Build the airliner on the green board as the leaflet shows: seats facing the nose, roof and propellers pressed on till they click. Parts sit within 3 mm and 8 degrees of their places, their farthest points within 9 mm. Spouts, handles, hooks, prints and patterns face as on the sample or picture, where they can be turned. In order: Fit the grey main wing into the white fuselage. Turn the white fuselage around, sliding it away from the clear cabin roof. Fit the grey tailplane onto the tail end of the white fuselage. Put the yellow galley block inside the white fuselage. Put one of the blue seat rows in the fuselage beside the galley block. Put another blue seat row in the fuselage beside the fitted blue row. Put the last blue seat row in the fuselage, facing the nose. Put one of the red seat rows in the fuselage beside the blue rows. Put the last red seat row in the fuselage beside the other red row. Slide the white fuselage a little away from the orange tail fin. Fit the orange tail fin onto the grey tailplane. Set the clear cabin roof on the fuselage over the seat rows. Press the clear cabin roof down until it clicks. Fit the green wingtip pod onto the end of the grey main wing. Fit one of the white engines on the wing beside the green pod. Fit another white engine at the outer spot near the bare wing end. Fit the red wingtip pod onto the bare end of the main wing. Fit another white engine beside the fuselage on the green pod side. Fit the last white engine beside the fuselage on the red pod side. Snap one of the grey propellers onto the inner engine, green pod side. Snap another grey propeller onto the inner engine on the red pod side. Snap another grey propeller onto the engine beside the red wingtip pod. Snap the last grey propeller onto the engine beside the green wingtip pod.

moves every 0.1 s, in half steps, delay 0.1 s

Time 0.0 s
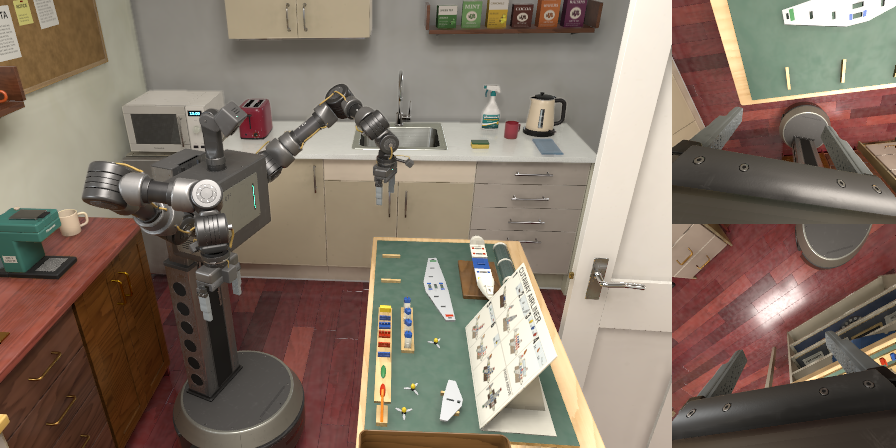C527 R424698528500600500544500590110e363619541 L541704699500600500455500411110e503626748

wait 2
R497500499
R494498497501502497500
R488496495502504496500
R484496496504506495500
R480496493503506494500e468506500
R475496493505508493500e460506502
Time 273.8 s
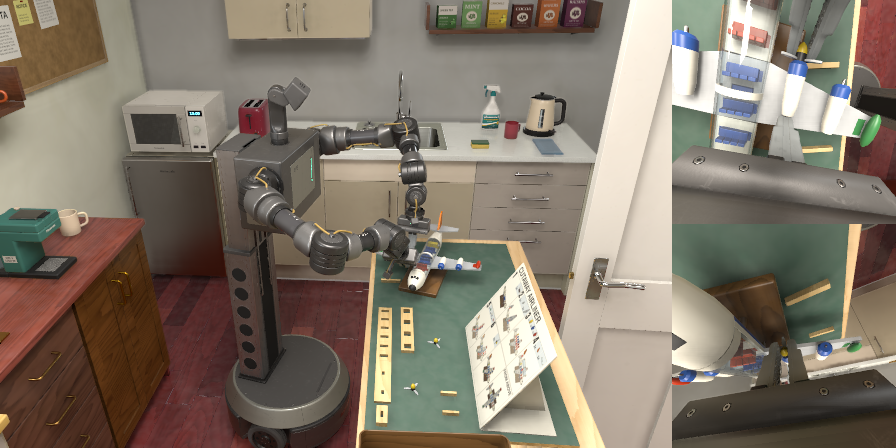C527 R555745649525574563407500536011e491682565 L563745669494599485407500537000e563656737

R498500497498500501516 L500482500e497480502
R497498495e502488499 L502464499
R493486483 L515444494
R487468470 L531436486496500500500
R482450453498498497500 L562440476492500502500
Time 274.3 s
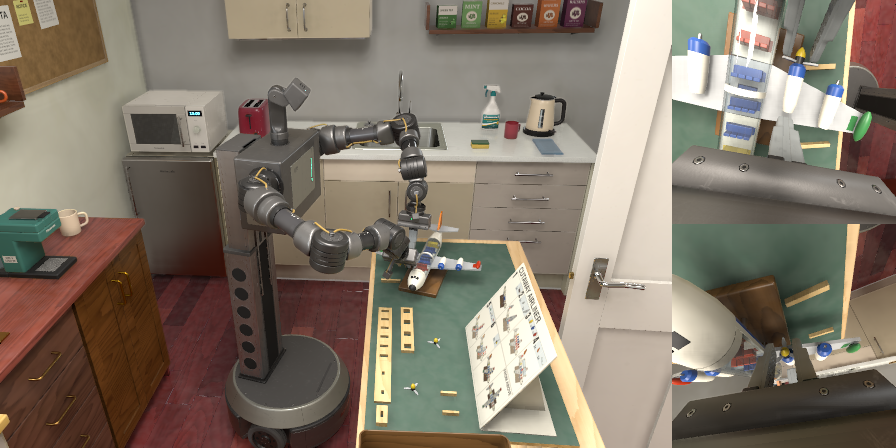C527 R554744647524574563407500536027e489679564 L565738668494599485407500537000e562649737

R482440437497492490500 L587454466489500504500
R483448411489474474500 L602472460487500505500
R490466390482452453500 L599492459487500505500
R495486380475438436500 L579518468490500503500
R502498379471430429500e441476470 L554538478494500501500
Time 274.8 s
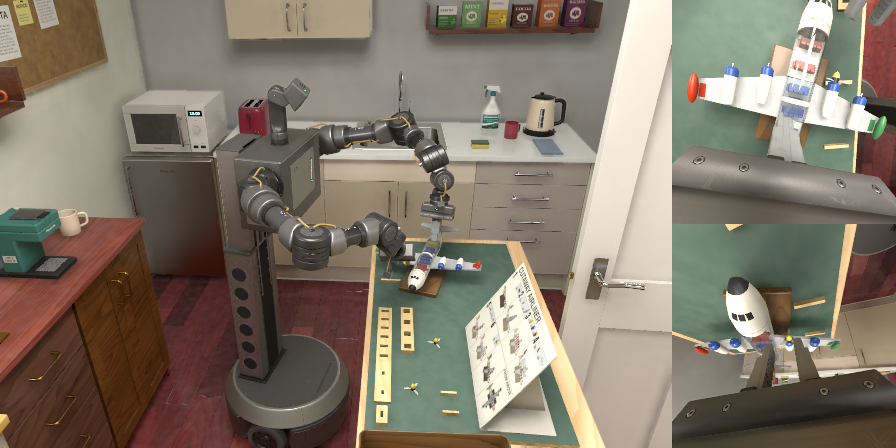C527 R551732623529573562405530508027e474671554 L588731659489596475407499537000e559651728

R503508385467428427500 L528548488496498500500
R506510390464428426500 L510546497
R508516394462430427500 L501530502
R509518396461430428500
R510522397458430427500
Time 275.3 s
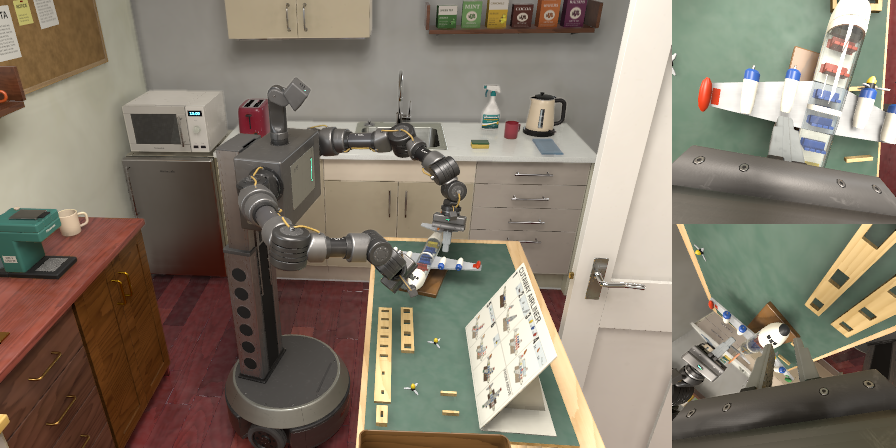C527 R552735598536571560447569450027e464668549 L591739658489596473407500536000e560658725

R513524398456430428500
R516528403456432428500
R518530407454432429500e509498504
R518536411453434430500
R522538414450434430500
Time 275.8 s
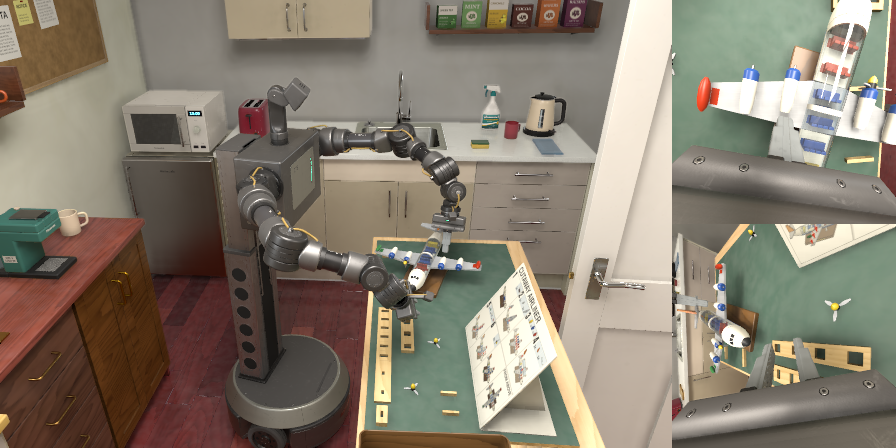C527 R555742573544569558528550418027e465668550 L591739658489596473407500536000e560658725

R526548429452440437500
R533552449457448446500
R532550479473466465500
R528540505486484483500
R517522513
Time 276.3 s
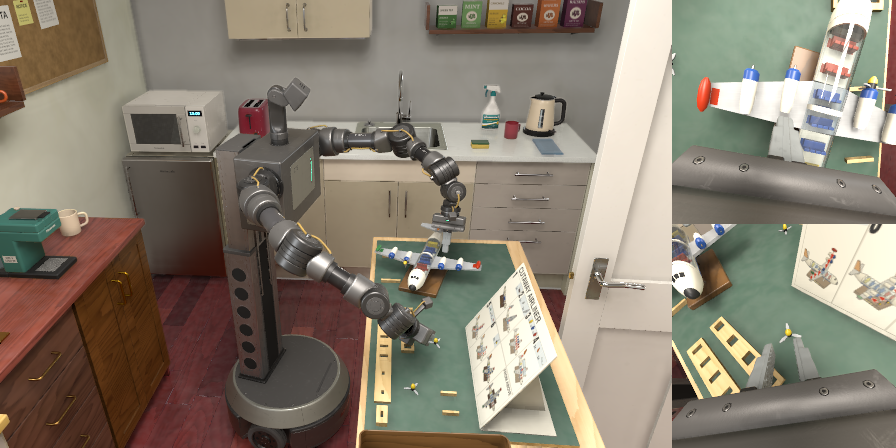C527 R562753560550567556574502432027e474676554 L591739658489596473407500536000e560658725

hold
hold
hold
hold
R509508508
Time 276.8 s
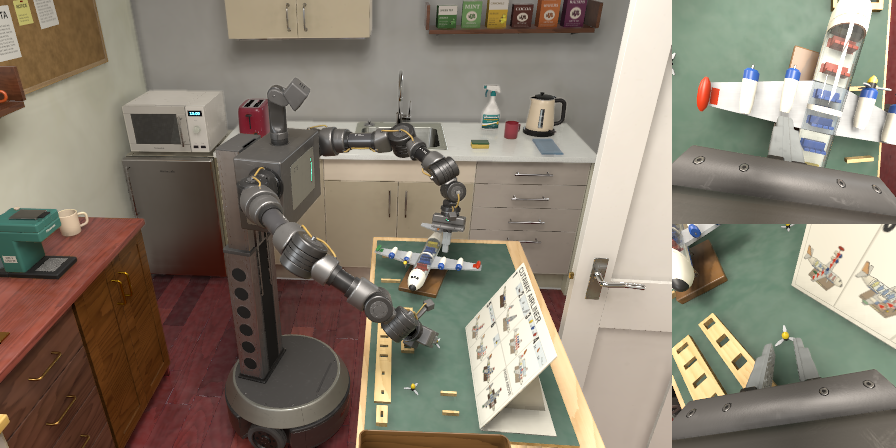C527 R563755562550567555574500433027e474677554 L591739658489596473407500536000e560658725

R519518517
R524528525
R526532529
R521528525
R517520518
